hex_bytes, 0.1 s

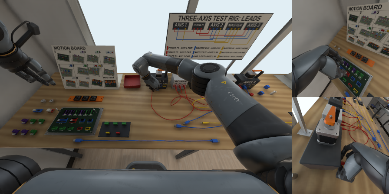R 44 524 508, -13 95 28, 91 23 -36, 8, tips 16 29 107, 25 63 109, 6 44 69, -13 41 61. L -397 272 300, 25 97 -2, 88 -23 -42, 20, tips 16 -28 124, 25 -65 124, 6 -65 124, -13 -41 66. Base. Camera 555, 0 78 62, 100 0 0

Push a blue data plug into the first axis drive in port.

7FE7FC7BA800800800EE18008008008008008008007FC8108008008007FC8027FC800800800CB8800800800800800800800800800800800800800800800
